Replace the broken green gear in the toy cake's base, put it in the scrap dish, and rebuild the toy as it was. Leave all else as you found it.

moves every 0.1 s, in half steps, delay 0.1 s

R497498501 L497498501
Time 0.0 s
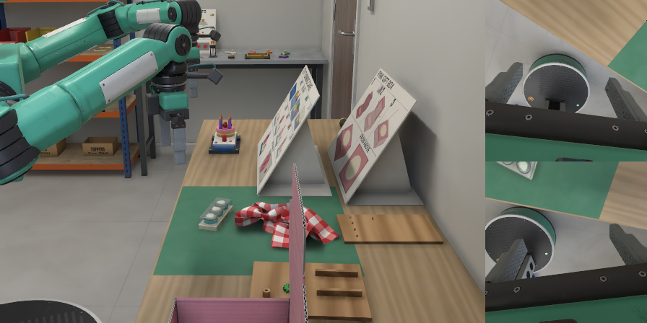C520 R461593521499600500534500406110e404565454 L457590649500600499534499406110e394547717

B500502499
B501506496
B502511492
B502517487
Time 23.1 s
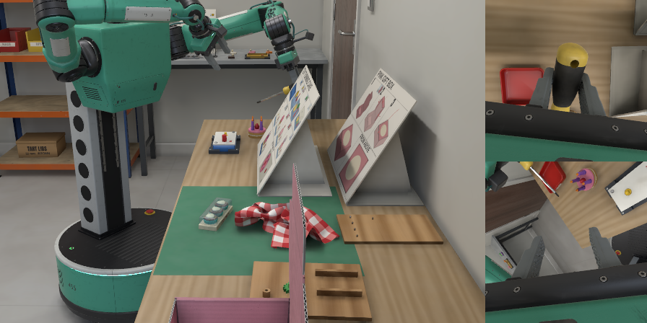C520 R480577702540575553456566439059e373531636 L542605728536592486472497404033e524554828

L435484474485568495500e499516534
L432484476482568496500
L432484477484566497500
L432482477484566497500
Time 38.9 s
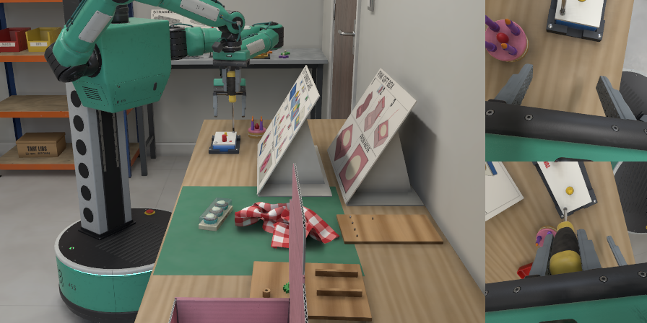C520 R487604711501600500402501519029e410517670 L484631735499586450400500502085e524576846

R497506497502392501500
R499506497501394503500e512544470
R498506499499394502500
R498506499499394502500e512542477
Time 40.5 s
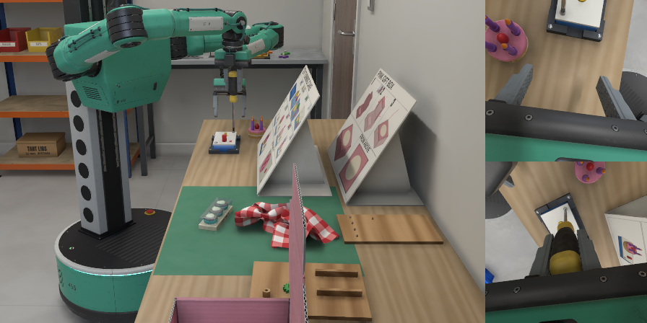C520 R488604712501600500598499481029e416545653 L484631735499586450400500502085e524576846

R496504501500392500500
R494504500500392500500e506524496
R494504500500400500500
R496494499500440500500
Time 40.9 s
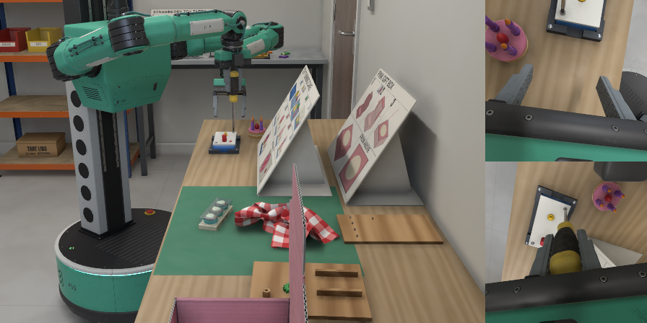C520 R488604712500600500583500556029e417550652 L484631735499586450400500502085e524576846

R498486499500490500500
R498486499498544499500e500482506
R498492499498584499500e497476508
R498496499500600500500e497478508
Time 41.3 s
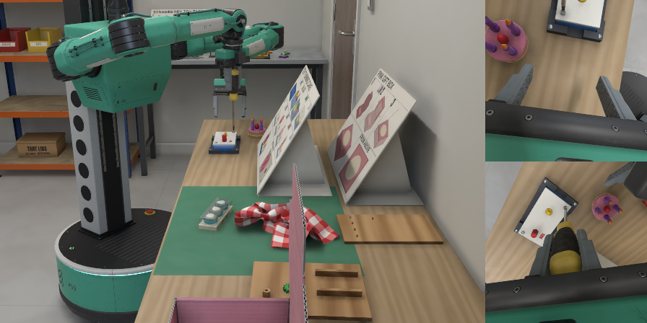C520 R488602712500600500576500565029e417550652 L484631735499586450400500502085e524576846

R501498498500604500500
R501498498500604500500e497478508
R499498497498604499500
R497496497499604497500
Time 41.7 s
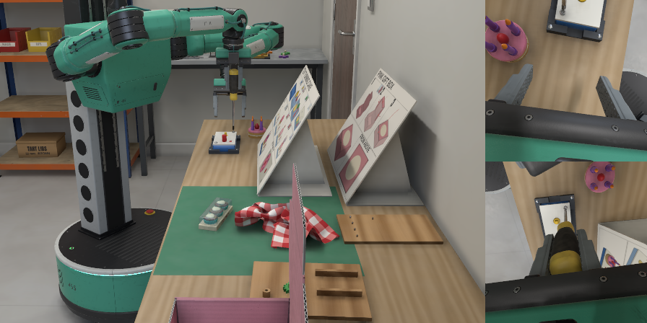C520 R488602711500600500600500495029e416545653 L484631735499586450400500502085e524576846

R497498497499604497500e495476509
R497498497501604498500
R496498499500604500500e494474511
R495498496500604500500
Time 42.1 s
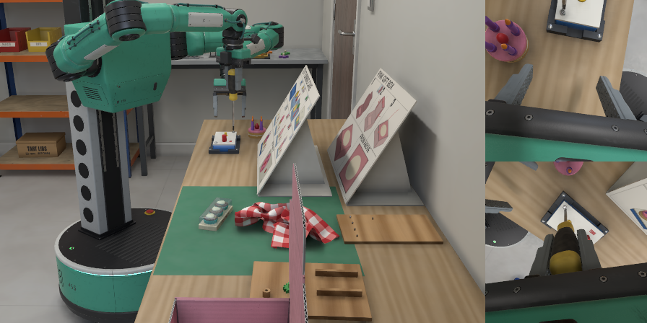C520 R488602711500600500567500426029e415539655 L484631735499586450400500502085e524576846

R495496496500604500500e492470512
R494498498501606498500
R494498498499604497500e492468516
R494498498500604500500
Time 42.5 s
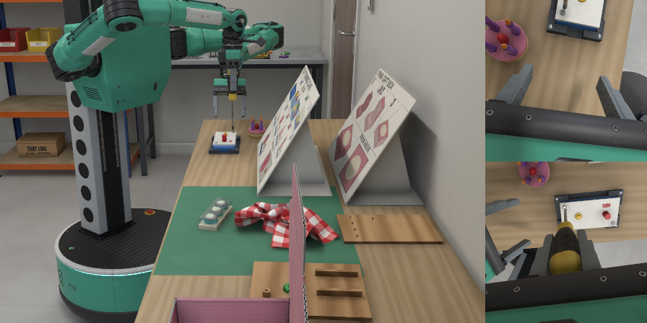C520 R488602710500600500496500400029e413533657 L484631735499586450400500502085e524576846

R496496501500604500500e495468522
R496498501500604500500
R496498501499604497500e494466525
R496498501499604497500
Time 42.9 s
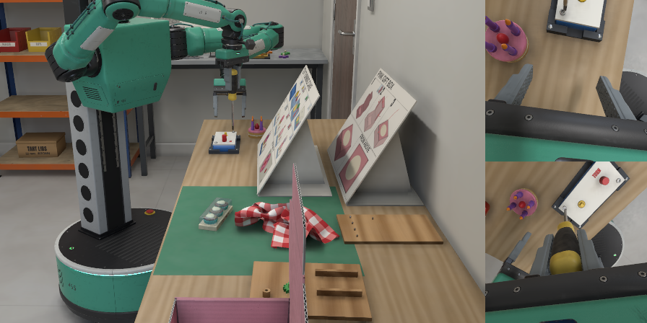C520 R487602710500600500421500439029e411523663 L484631735499586450400500502085e524576846

R496496501501604498500e494464530
R495498503500604500500
R495498503498604499500
R497498501499604497500e497466541
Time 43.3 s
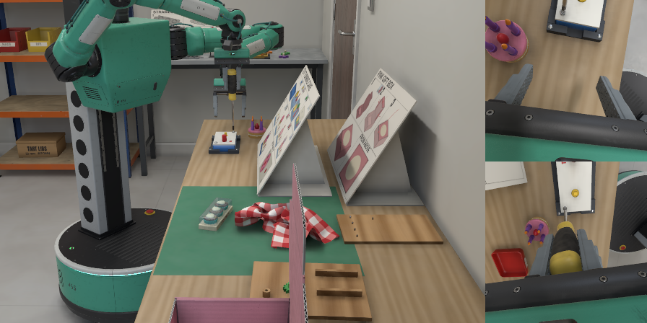C520 R487602711500600500401500512029e409516670 L484631735499586450400500502085e524576846

R497496501501598498500
R496496501500562500500
hold
hold
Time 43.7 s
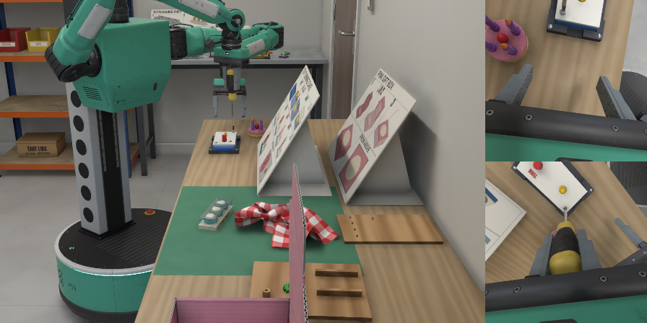C520 R487602711500600500423500564029e408511676 L484631735499586450400500502085e524576846

hold
R498498499
R500502500
R498508499
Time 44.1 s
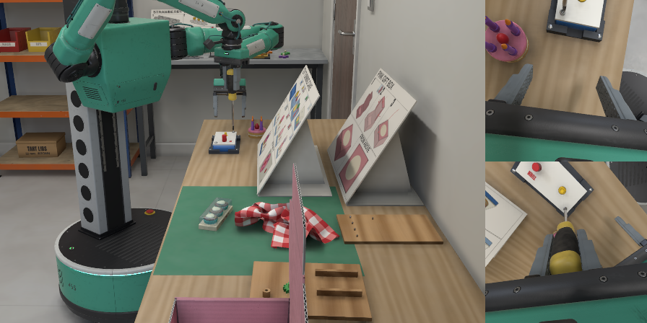C520 R487602711500600500423500563029e408511675 L484631735499586450400500502085e524576846

R498514499
R497510501501502498500
hold
R498506499500500500500
